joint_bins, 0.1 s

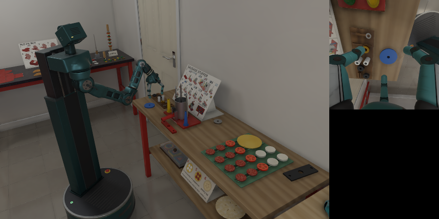R joints -75 48 99 -27 -112 -158, 259 474 120, 1 1 -100, -82 -57 -1, 102, tips 0 -59 152, 51 30 153, -51 30 153. Torso joints 513. Base. Camera 1282 -978 906, -48 74 -46, 85 52 -5

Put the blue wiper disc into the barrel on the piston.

122 121 129 127 132 132 177 128 128 128 128 128 128 128 128 128 128 128 128 128
